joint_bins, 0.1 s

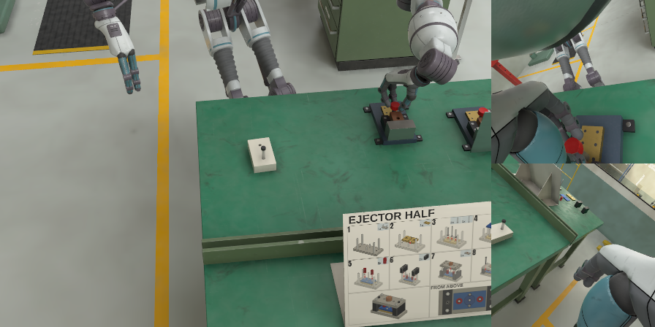R joints 55 143 -34 112 -32 34 160, 540 -606 264, 0 0 -100, 100 0 0, 119, tips 21 -14 152, 30 130 154, 6 130 155. L joints 133 27 -95 58 126 -114 -125, 823 183 86, 0 -1 -100, 95 31 0, 20, tips 22 -38 153, 34 -76 154, 9 -80 154. Torso joints 268. Base. Camera 1981 -801 1326, -65 25 -72, 39 92 -2

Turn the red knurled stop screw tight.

128 128 128 128 128 128 128 255 128 128 128 128 128 128 128 128 128 128 127 128 127 127 127 127 43 128 128 128 128 128 128 128 127 127 128 128 128 128
